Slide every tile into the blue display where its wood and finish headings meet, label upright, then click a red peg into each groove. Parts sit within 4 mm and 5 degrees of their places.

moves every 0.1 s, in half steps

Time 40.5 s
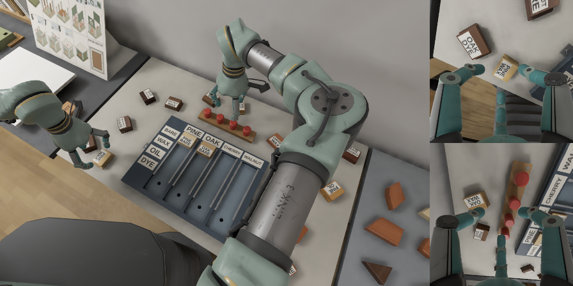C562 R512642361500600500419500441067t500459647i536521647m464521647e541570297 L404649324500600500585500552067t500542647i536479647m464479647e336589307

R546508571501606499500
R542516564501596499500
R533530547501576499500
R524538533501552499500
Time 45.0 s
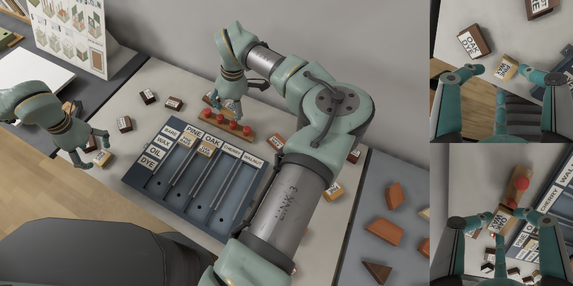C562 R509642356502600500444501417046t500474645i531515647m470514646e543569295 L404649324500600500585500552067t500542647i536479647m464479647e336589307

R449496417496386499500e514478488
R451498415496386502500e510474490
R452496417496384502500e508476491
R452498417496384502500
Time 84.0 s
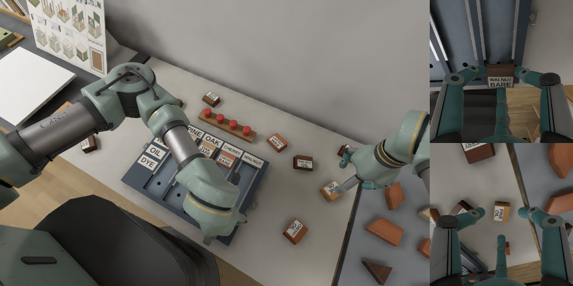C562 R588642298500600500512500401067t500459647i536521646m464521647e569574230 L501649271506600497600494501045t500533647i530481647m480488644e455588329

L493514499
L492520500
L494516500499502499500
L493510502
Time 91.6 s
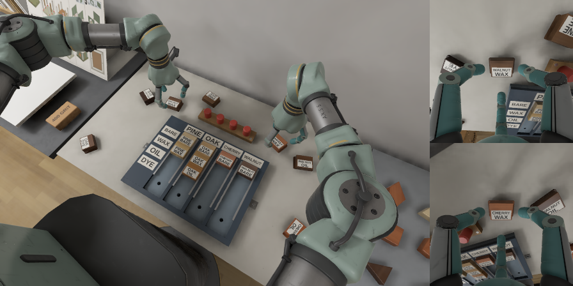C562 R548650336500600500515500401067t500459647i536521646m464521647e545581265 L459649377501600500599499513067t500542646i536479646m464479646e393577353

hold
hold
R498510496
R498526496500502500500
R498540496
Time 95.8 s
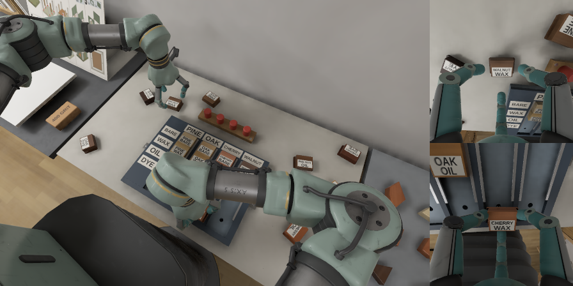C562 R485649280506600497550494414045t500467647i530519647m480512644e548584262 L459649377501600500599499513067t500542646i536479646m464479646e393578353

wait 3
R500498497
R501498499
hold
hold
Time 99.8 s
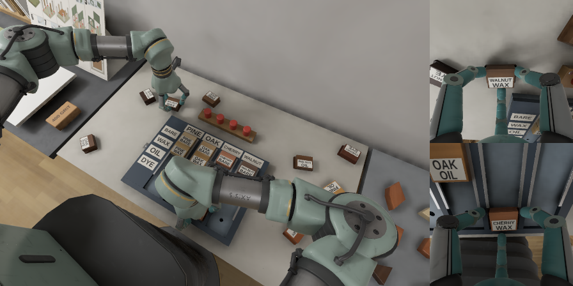C562 R484654282500600500549500413065t500459646i538524647m469519646e550590259 L459658377499600500599501513046t500533647i530480646m479488645e394583353

R524496530500508500500i501499500m497501501
R533496550500496500500i497499500 Li487513495
R540498565500488500500i495498500
R548498575501486501500i495498500
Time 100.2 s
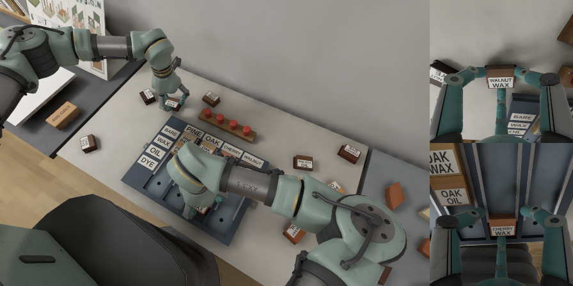C562 R489654290500600499547499412069t500459646i539523647m464521647e551588258 L459658377499600500599501513045t500533647i529480646m479488644e394583353

R549498579503490500500 Lm506502498
R549498582503494500500
R548498581
R542498569 Li488514495
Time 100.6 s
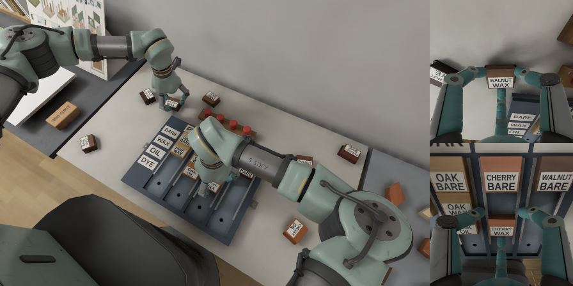C562 R497654303500600500551500414067t500459646i536521646m464521647e550585259 L459658377499600500599501513045t500533647i529480646m479488644e394583353

R534498557
R521498536
R513498521
Ri500499500
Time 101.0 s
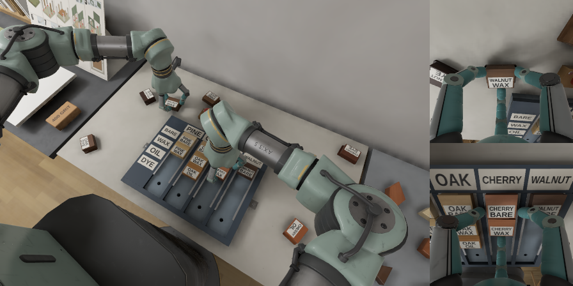C562 R502654313500600500551500414067t500459646i536521646m464521647e549584261 L459658377499600500599501513046t500533647i529480646m479488644e394583353

hold
Rm500499500
Li488515495
hold
R501494499 L501492496
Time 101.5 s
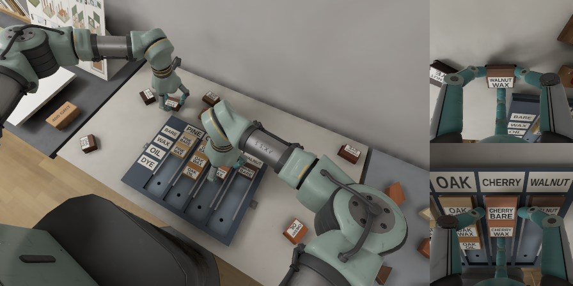C562 R503654314500600500551500414067t500459646i536520646m463521647e549584261 L459658377499600500599501513046t500533647i530481646m480488644e394583353

R508476497m501499499 L501472493
R522454494500506500500e512478490 L505448483
R559446484500532500500m502499499e534480464 L517428453501502499500
R593454474500564500500m501500500 L533428415500502497500
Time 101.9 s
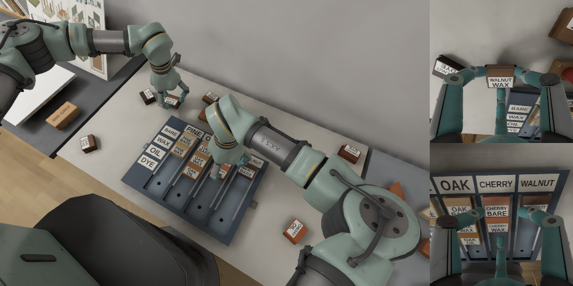C562 R506649313500600500546500411067t500458646i536520646m464520646e551581259 L460652374500600500599500513045t500533647i530481647m480488644e393579353

R625472469500594500500 L547446382499504499500
R638486467500608500500 L555472362499504499500
R643498467500614500500 L558490354497506497500
R643498467500616500500 L559498352497506497500
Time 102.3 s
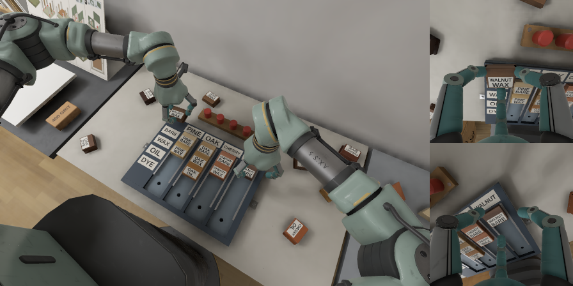C562 R530645308500600500487500401067t500458646i536520646m464521646e561582245 L469645352501600500599499510045t500533647i530481647m480488644e398577353

R642498466499616499500 L556498352497506497500
R642496466499616499500 L556498352497504497500
R640498467499616499500 L556496352498504496500
R640498467500616497500 L557498351497504497500
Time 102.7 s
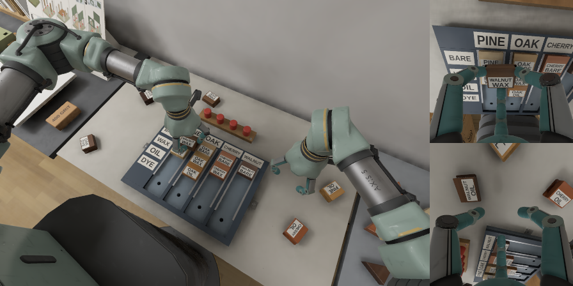C562 R555645303499600500425499434067t500458646i536520646m464521646e567584233 L479645327503600499600497507045t500533647i530481647m480488644e411579351

R638500467501614499500 L557498351497506497500
R631504469501606499500 L556498352497506497500
R607514474500578500500 L556498352498506496500
R577520482499548499500 L555498354i488515494m505502498
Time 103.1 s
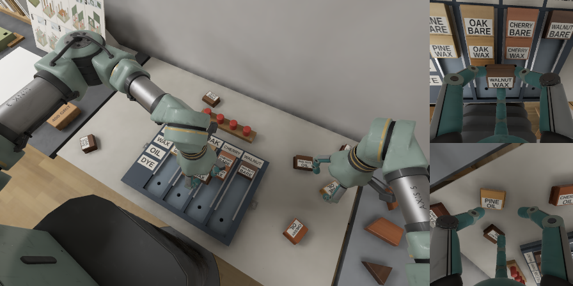C562 R578647297499600500400499492067t500458646i536520646m464521646e569585227 L489645301504600498600496504045t500533647i530481647m480488644e432582345

R541518489 L552500357498504496500
R515510495500508497500 L549502365497504497500
L540512390e583528438
L529520420499502499500e559532449
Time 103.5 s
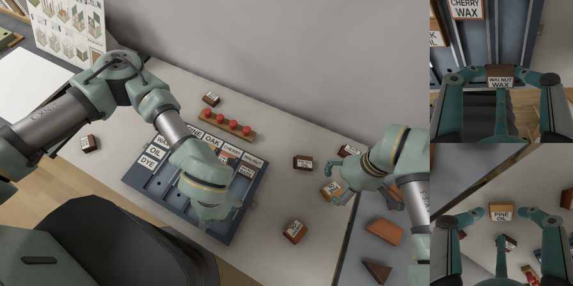C562 R584650296500600500400500501067t500458646i536520646m464521646e569587227 L499646277506600497600494502046t500533647i531481646m480488644e451585333

L514520456i487515495m504502499
L504512481
hold
hold
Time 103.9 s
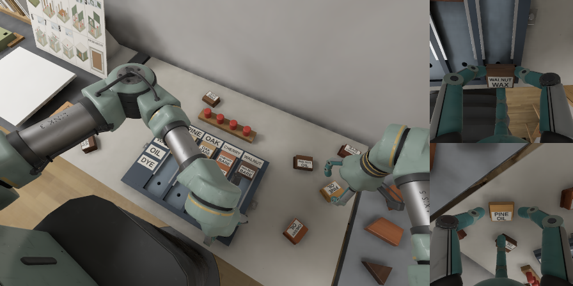C562 R584649296500600500400500501067t500458646i536520646m464521646e569587227 L501649271506600496600494501046t500533647i531481647m480488644e455589329

hold
hold
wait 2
R494496500
L494498500
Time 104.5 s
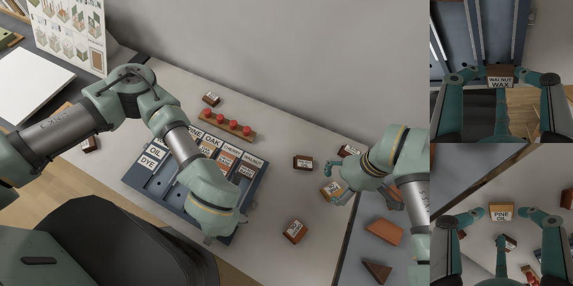C562 R584650296500600500400500501067t500458646i536520646m464521646e569587227 L501649271506600496600494501046t500533647i531481647m480488644e455589329

hold
Lm503502499
hold
L497496500
hold
R494506500 L497502500
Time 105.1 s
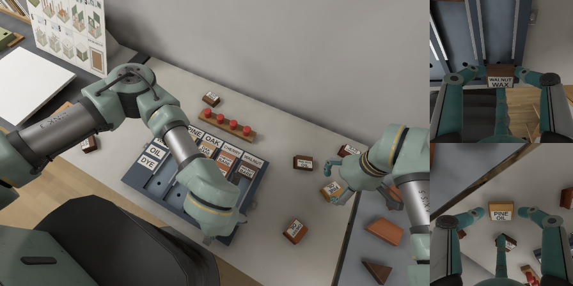C562 R584649296500600500400500501067t500458646i536520646m464521646e569587227 L501649271506600496600494501046t500533647i531481647m480488644e455589329

R493522502500498500500 L497510500497498500500
R494536503 L496518502
R496540502 L496518502497498500500
R497532500 L496514502
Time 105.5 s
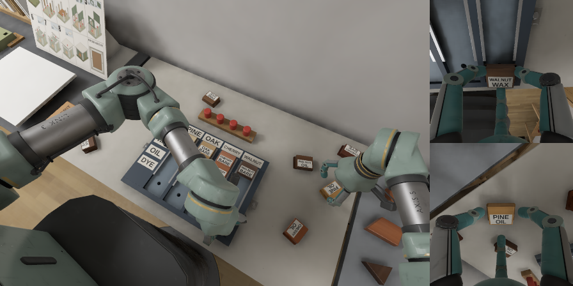C562 R583655297500600500400500500067t500458646i536520646m464521646e568590228 L501652272506600495600494502046t500533647i531481647m480488644e454591330

R496520499 L494506500499500499500
R496510499 L492502500
L489498503500500500500i486514494m502502499
L492500503502500504500
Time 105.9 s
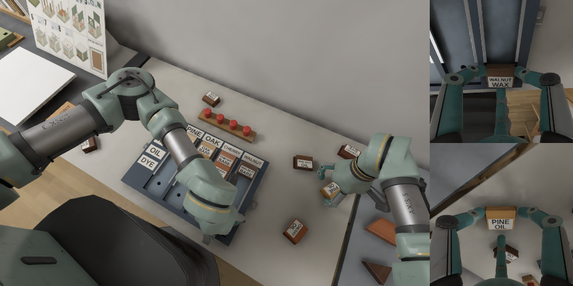C562 R583658297500600500400500500067t500458646i536520646m464521646e568592228 L500653272506600494600494502046t500533647i531481647m480488644e453592330

L493502502503500508500
L494504500506500511500
L494504500506500508500
L496504502504500507500
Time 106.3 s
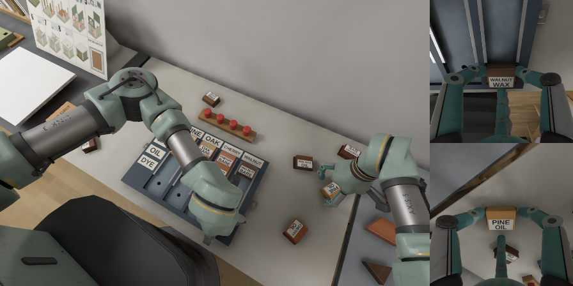C562 R583658297500600500400500500067t500458646i536520646m464521646e568592228 L500654272502600497600498502046t500534647i530482646m479489645e455591328

hold
hold
hold
Rt500504500i496498500m503498500 Lt500489497i490509497m502501500
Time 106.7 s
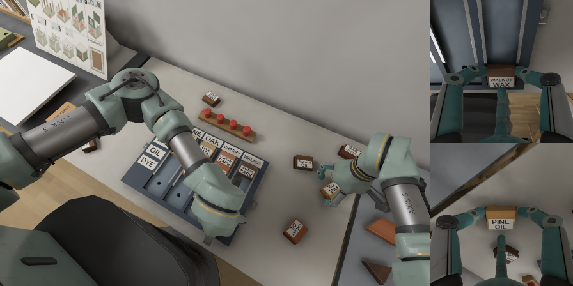C562 R583658297500600500400500500066t500459646i536520646m464521646e568592228 L500654272500600498600500501046t500535647i530482646m479489645e456591328

Rt500512500i490494500m510494500 L493498502t500496499i497503499m501500500
Ri490494500 Lt500501500i501500500m499500500
Ri493496500m510494500 Lt500502500i502499500m498499500
Rt500498499i501500499m510494500 L496498502t500502500i503498500m497498500
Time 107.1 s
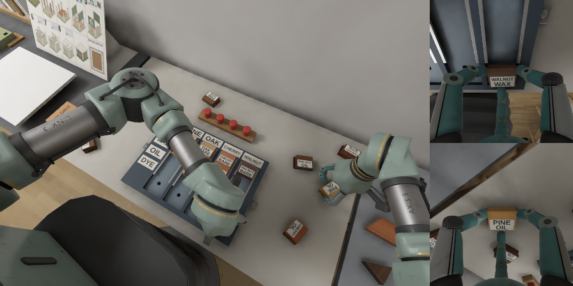C562 R583658297500600500400500500050t500466647i531519648m475514646e568592228 L500654272500600498600500501050t500538647i531482646m478488645e456591328

Rt500504498i495496498m502499499 L497498503t500503500i504498500m496497500
Rt500509497i490492496m504498497 L500498506503508500500t500505499i508496500m489493501
Rt500514496i485489495m507496495 L503496511504518498500t500505499i508496500m489493501
Rt500514497i485488495m508495496 L509496522504518498500i508496500m490494501
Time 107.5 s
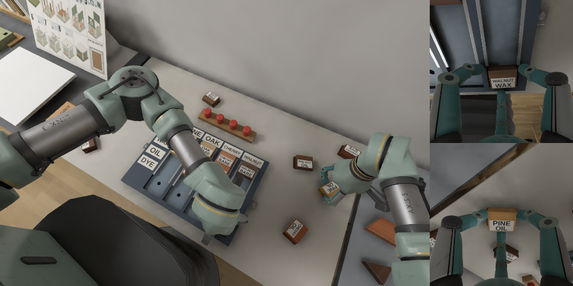C562 R583658297500600500400500500046t500466646i529520646m479512644e568592228 L500654274500600499600500495067t500543646i538478646m468482646e456589328

Rm507496498 L517496535t500499500i502499501
Ri487487495 L529498554501496499500i497502501m497498501
L539498567500488500500
L545498578500486500500i497502500
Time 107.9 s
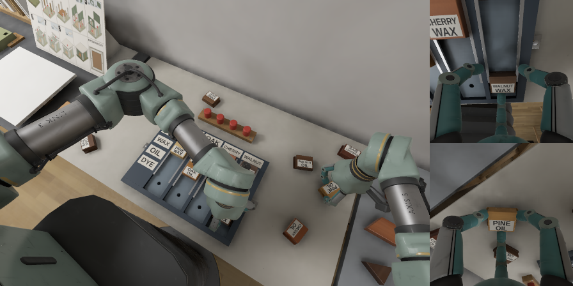C562 R583658297500600500400500500045t500467647i529520646m479512645e568592228 L505654281500600500600500496069t500542646i537478647m464479647e454587330

L547498582500490500500
Ri488486495m507497497 L547498585
L544496582
L536496572
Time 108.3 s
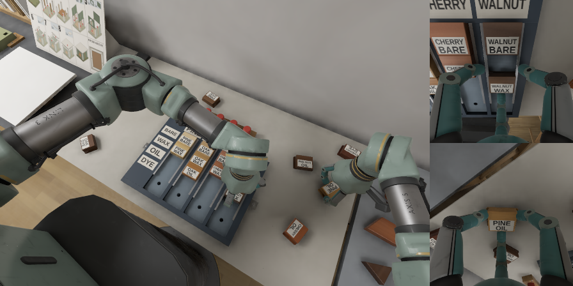C562 R583658297500600500400500500045t500467647i529520646m480512644e568592228 L515654298500600500600500500067t500542646i536479647m464479647e453585331

L530496558
L518498539
Ri488485495 L511498521
L503498508
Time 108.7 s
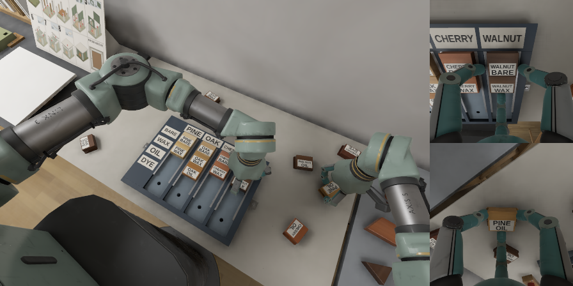C562 R583658297500600500400500500045t500467647i529519647m480512644e568592228 L518654305500600500600500500067t500542646i536479647m463479647e454584331

hold
hold
hold
R493474499 L490476502e496496504
R484452499500498500500 L476456505m502501499
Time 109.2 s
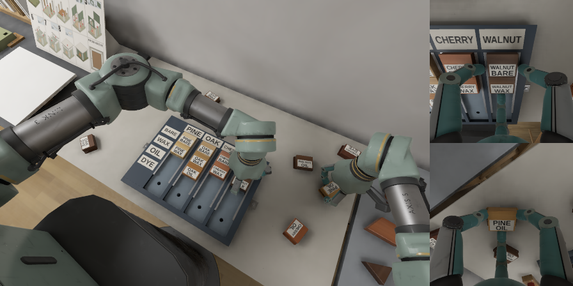C562 R583658297500600500400500500045t500467647i530519647m480512644e568591228 L518654305500600500600500500068t500542646i536479647m463479647e453584331

R456430500501484499500 L444446513500504500500
R422428498499468499500 L409452521500508500500m501500500
R388444499499448499500 L378470528500514500500
R366468500499438499500t500513496i488485495m505497498 L361484531500518500500
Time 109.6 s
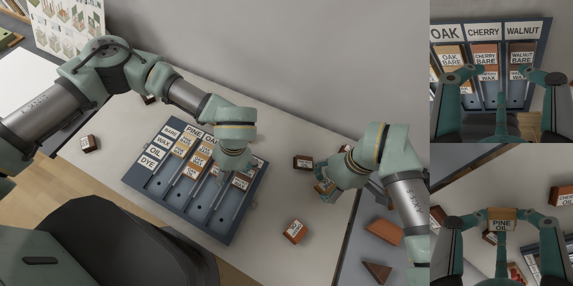C562 R573646297501600500401501484045t500467647i530519647m480512644e570585226 L506646308500600500600500496067t500542646i536479647m464479646e442579340

R353488502499430499500 L355494534500520500500
R351496501497428500500 L355498534499520501500
R351498501496428499500e480506550 L355498534499520501500
R351498501496428499500 L357498533499520501500
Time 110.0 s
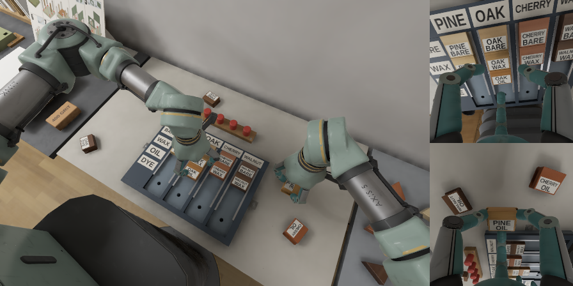C562 R547645297502600499417501444045t500467647i530519647m480512644e568584231 L480645314501600500599499484067t500542646i536479647m464479647e420577350

R350498499497428500500 L357498533501520501500
R350496499497428500500 L357498533501520501500
R351496501496430502500 L355498534500520503500
R351498501496430502500 L357498533499520501500
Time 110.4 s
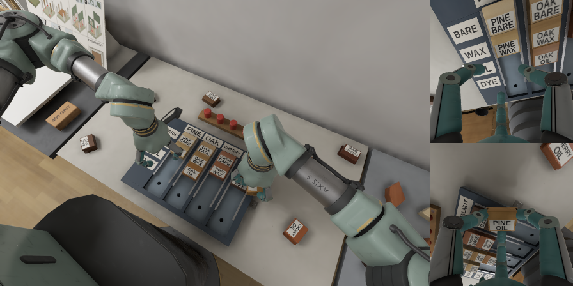C562 R521645297504600499449501414045t500466647i530519647m480512644e562584243 L455645321501600500596499472067t500542646i536479647m464479647e394575353

R353498499496430502500 L357498533499522501500
R353498499497428500500m504497499 L357498533499522501500
R353496499496428499500 L358498531500520500500
R353496499494428500500 L358498531501520501500
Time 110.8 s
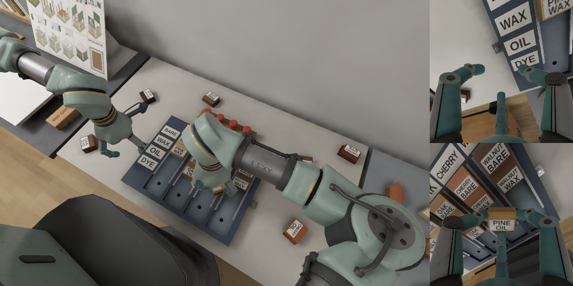C562 R495645298505600498490498400045t500466647i530519647m480512645e550583260 L430645327501600500591499460067t500542646i536479647m464479647e364573348

R354496498494428500500 L358498531501520501500
R356498499496430502500 L361498531500520503500
R361502499496434502500 L365500530499520501500
R370506499496440502500 L374504527500518500500
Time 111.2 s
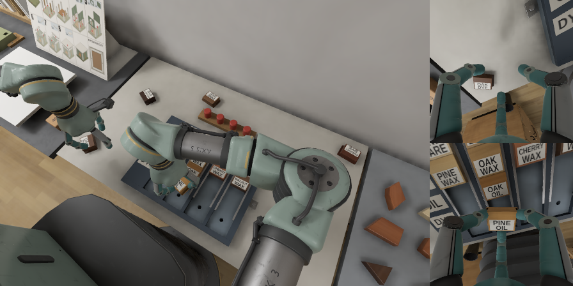C562 R469645298506600497533495406045t500466647i530519647m480512645e531581276 L405646333501600500586499449067t500542646i536479647m464479647e336574332

R395512498497458503500e410512547 L397512522501512501500
R423518497499476501500e433520530 L425518515
R459518497e465524514 L461518507
R486512498 L484510502
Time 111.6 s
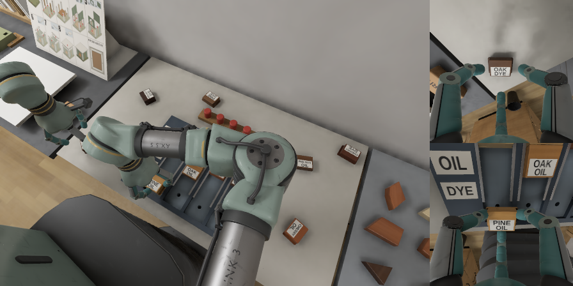C562 R453648298507600496551493414045t500466647i530519647m480512645e518583283 L390649337501600500583499445067t500542646i536479647m464479647e323578319

R499504499 L499502499
L501498499
R498498496501500501500
hold
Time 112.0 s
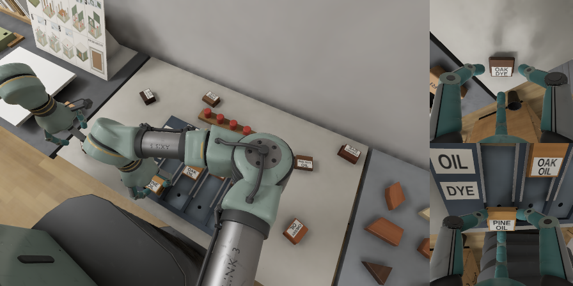C562 R453649298506600496551494414045t500466647i530519647m480512645e517584283 L390649337500600500583500444067t500542646i536479647m464479647e323578318

Ri488484494m503497498
hold
hold
R503498497 L503496497500502500500
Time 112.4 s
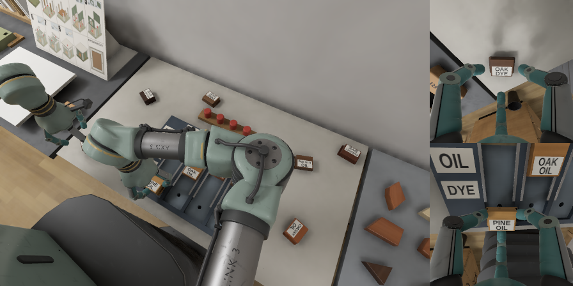C562 R453649298506600497551494414045t500466647i530518647m480512644e517584283 L389649337500600500583500445067t500542646i536479647m464479647e323578318

R506498497 L504496496
hold
hold
hold
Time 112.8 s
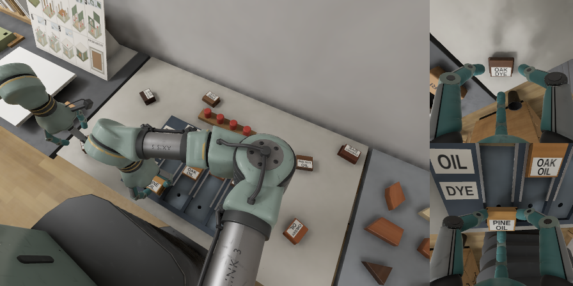C562 R454649298506600497551494414045t500466647i530518647m480512644e518584283 L390649337500600500583500444067t500542646i536479647m464479647e323578319

R500506497503500497500 L501514496
R500514497507498496500 L501532496500502500500
R499518499 L501542496
R499516499m502497499 L500540497
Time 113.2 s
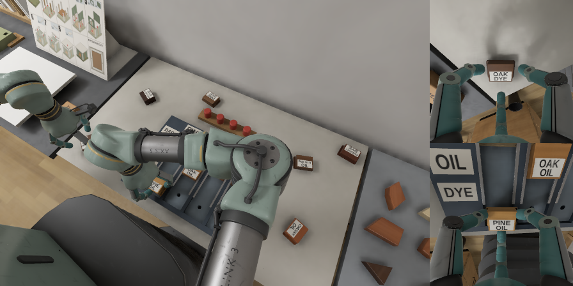C562 R454652298508600499551495414045t500466647i530518647m480512644e517585283 L390655337500600500582500443067t500542646i536479647m464479647e324578320

R499510499 L500528497
R496504499 L500516497
R494500500 L500506497
R493500502501500501500
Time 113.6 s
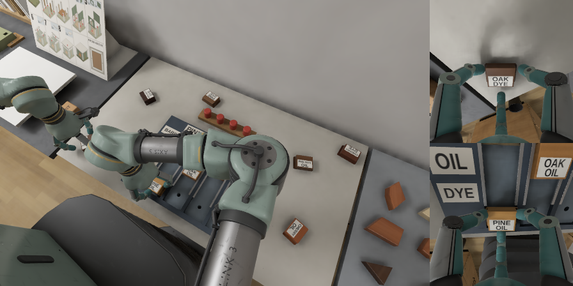C562 R453653299508600499551496414045t500466647i530518647m480511644e516586283 L390658337500600500582500443067t500542646i536479647m464479647e325578321

R497502500503500506500 L500498497
R500504497506500508500
R503504497507500510500
R501504496506500508500
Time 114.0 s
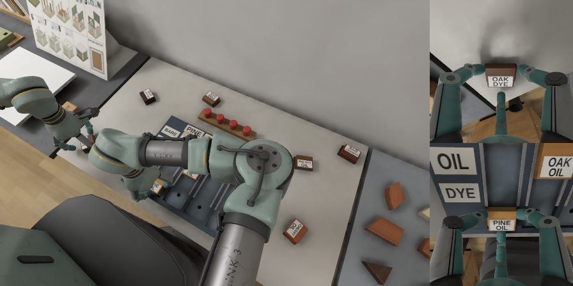C562 R453654299503600503551501414046t500466647i530519647m480511644e518588282 L390658336500600500582500443067t500542646i536479647m464479647e325578321

hold
hold
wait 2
R500498497t500510497i489490497m501499500 Lt500496500i496502500m504502500
Rt500503499i497496499 Lt500488500i490506500m510506500
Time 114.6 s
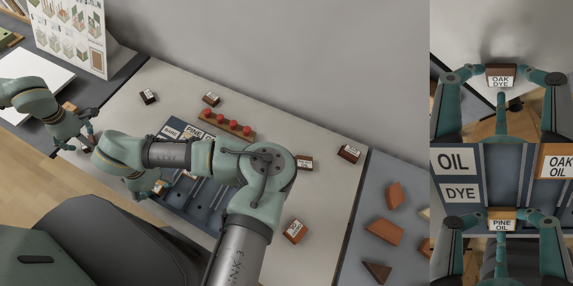C562 R453654299502600503551502414046t500467647i531519647m480511644e519589281 L390658337500600500582500443066t500541646i535480647m465479647e325578321

Rt500499500i501500500m499500500 Li490506500m510506500
Rt500498500i502501500m498501500 Lt500488500i490506500m510506500
R501498499t500497500i503501500m497502500 Lt500499500i499502500m507505500
R503498500499502501500t500496500i504501500m496502500 Lt500495498i494506497m503502498
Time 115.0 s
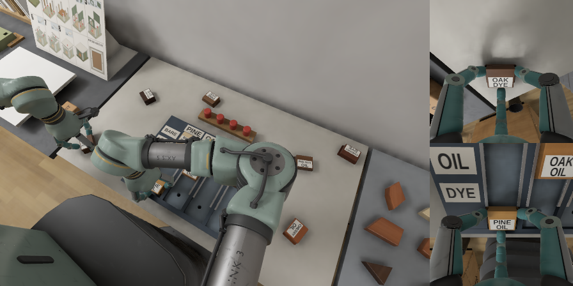C562 R453654299502600503551502414050t500464647i532520647m478512645e519589281 L390658337500600500582500443049t500534648i530480648m476486647e325578321

R507496504496510502500t500493500i507503500m489507501 Lt500491496i488510495m507504496
R512496508494518503500t500495500i507503500m489507502 Lt500487496i484512494m509505495
R518496519494516503500m490506502 Li486512494
R522498529497508503500i499499500 Lm507504497
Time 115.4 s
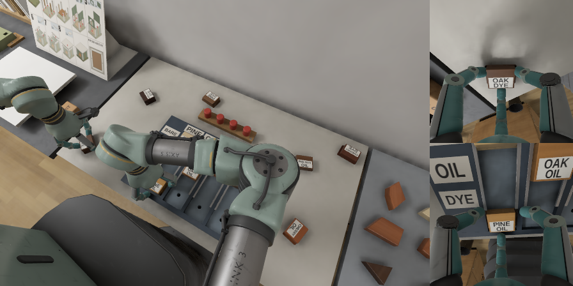C562 R454654300501600501546500411066t500458647i539523647m468518646e521589281 L390658337500600500582500443046t500534647i529480647m479488645e325578321

R531498546499496501500i497498500
R537498560500488500500 Li487513495
R543498571500488500500
R545498572501490501500
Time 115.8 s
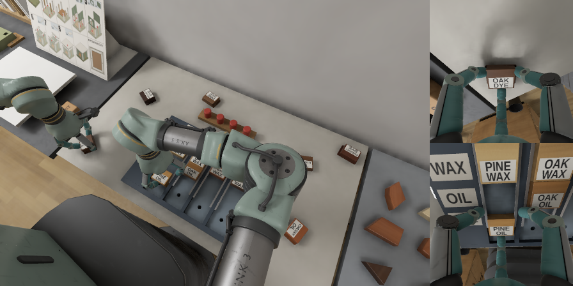C562 R460654311500600499548499413067t500458647i536521647m465520647e523587280 L390658337500600500582500443046t500534647i529480647m479488645e325578321

R542498564501494501500
R534498551t500501500 Lt500488496i488514494m507503497
R522498535
R512498519
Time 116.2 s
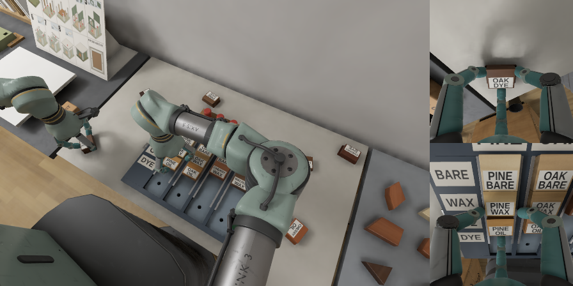C562 R466654320500600499551500414066t500458647i535521647m465520647e523585280 L390658337500600500582500443046t500534647i529481647m479488644e325578321

R506498508
Ri502500500
hold
hold
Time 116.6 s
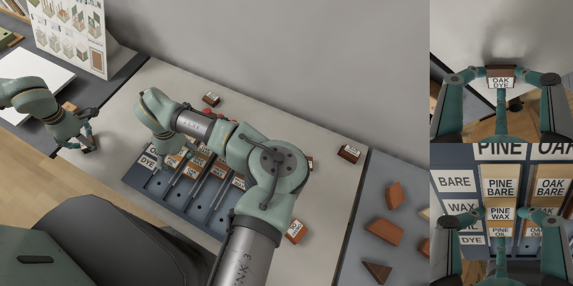C562 R467654322500600500551500414067t500459647i536520647m463521647e523585280 L390658336500600500582500443046t500534647i529481646m479488644e325578321

R508476491m502499499 L504474496i488515495m506503498
R521454484501504499500 L512450493
R553444464501524499500e557472471 L542428482500492500500
R586454443500546500500e586488449 L576426475499484499500
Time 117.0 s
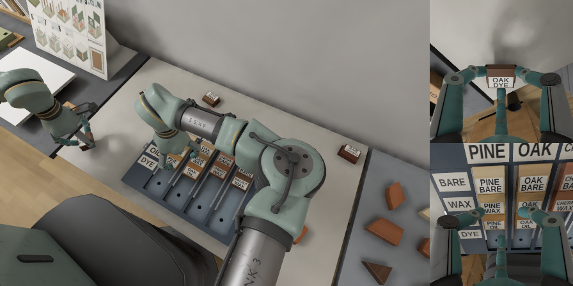C562 R470649320500600500548500412066t500459647i536520647m464520646e527581278 L392652336500600500583500444046t500534647i530482647m480488644e325578321

R614472426500568500500i500501500e607508427 L612446468499478499500
R629486418499580501500m500500501e615512410 L635470465499474499500
R632496415500586500500e610518400 L643490456499472499500e646482610
R630500417499588499500e601520392 L640498445497470497500e656494591
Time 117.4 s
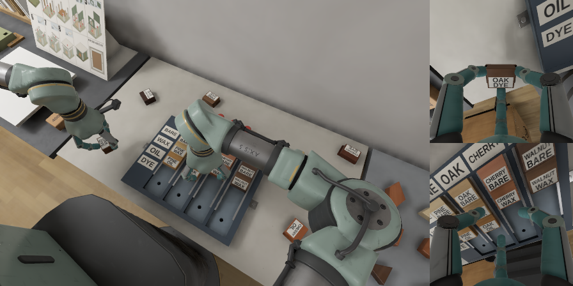C562 R494646305500600501498501400067t500459647i536521646m464520647e547583263 L417645329501600499591499459046t500534647i530482647m480488644e345574338

R626498415499588499500 L635496435498470496500m504503498e664500580
R627496414499588499500 L629496424498470496500
R630498414500588500500 L626498415498470496500
R632496415500588500500 L623496410496470496500
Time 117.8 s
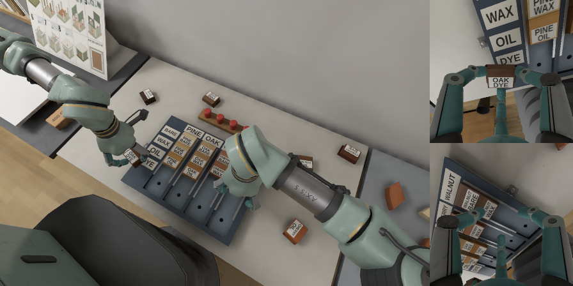C562 R517645291500600501446501416067t500459647i536521646m464520647e563586241 L440645316503600498597497476046t500534647i530482647m480488644e374575351

R632498415499588501500 L616498400496470496500
R629498415499588499500 L608498393496470496500
R625502417499584499500 L601500392497470497500
R616504423499578499500 L596504401497472497500
